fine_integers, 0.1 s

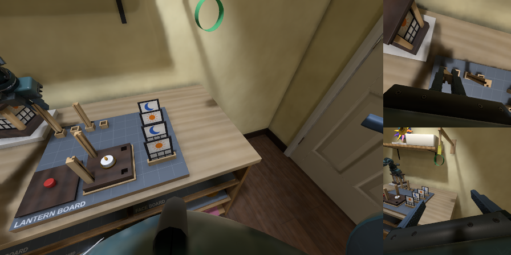R 278 -347 346, 87 48 -7, 48 -82 33, 110. L 590 484 163, 39 10 -91, 24 -97 0, 18. Base. Camera 111 -8 477, 72 -7 -69, -10 -100 0
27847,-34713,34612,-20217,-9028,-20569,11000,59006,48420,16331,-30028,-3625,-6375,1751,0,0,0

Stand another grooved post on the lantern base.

27847,-34712,34608,-20217,-9029,-20568,11000,57524,45028,17972,-30022,-3633,-6367,950,-27,14,3
